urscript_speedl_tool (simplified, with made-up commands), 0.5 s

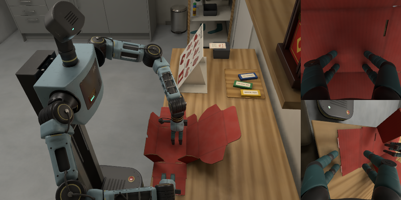R -1 996 560, 6 82 57, 10 -58 81, 58, tips 19 -37 132, 19 37 131, -19 37 131, -19 -37 131. L 61 1016 855, 0 100 0, 14 0 99, 61, tips 18 37 131, 19 -39 131, -19 -37 131, -19 37 131. Base. Camera 1033, -5 66 75, 100 8 0

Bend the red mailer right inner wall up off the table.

right: speedl(in_tool([0.001, 0.048, 0.015, 0.01, 0.00, -0.01]), a=5)
right: rq_move(121)
right: set_thumb([0.000, 0.000, 0.000])
right: set_index([0.000, 0.000, 0.000])
right: set_middle([0.000, 0.000, 0.000])
right: set_ring([0.000, 0.000, 0.000])
left: speedl(in_tool([0.000, 0.000, 0.000, 0.00, 0.00, 0.00]), a=5)
left: rq_move(121)
left: set_thumb([0.000, 0.000, 0.000])
left: set_index([0.000, 0.006, -0.001])
left: set_middle([0.000, 0.000, 0.000])
left: set_ring([0.000, 0.000, 0.000])
set_base([0.000, 0.000, 0.000])
